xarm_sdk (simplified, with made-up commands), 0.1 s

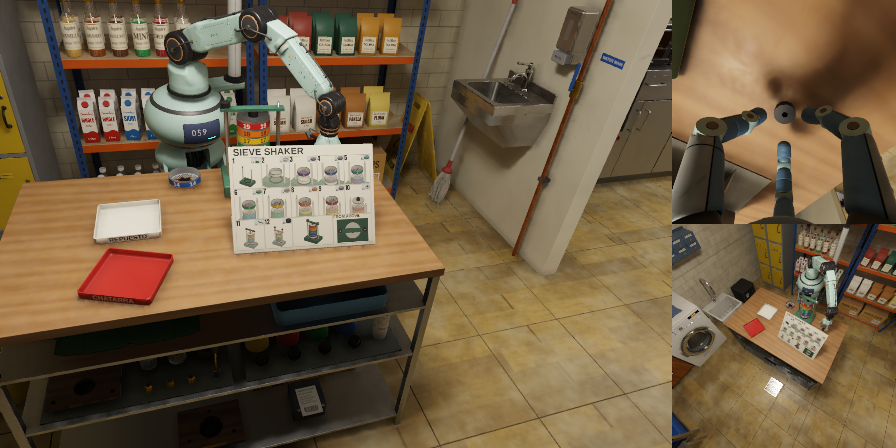R 563 266 55, -1 0 -100, 24 97 -1, 46, tips 0 -31 147, 27 16 147, -27 16 146. Base. Camera 1791 -581 879, -66 49 -57, 55 83 8
arm.set_servo_cartesian([562.7, 265.9, 54.6, -179.7, -0.3, 165.9])
arm.set_gripper_position(276)
arm.move_thumb(0.0, -31.0, 146.8)
arm.move_index(27.3, 15.6, 146.5)
arm.move_middle(-26.6, 15.5, 146.3)
base.move(0.0, 0.0, 0.0)

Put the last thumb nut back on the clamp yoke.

arm.set_servo_cartesian([562.7, 265.9, 52.6, -179.7, -0.3, 165.8])
arm.set_gripper_position(278)
arm.move_index(27.1, 15.5, 146.5)
arm.move_middle(-26.9, 16.1, 146.3)
base.move(-0.1, 0.0, 0.0)
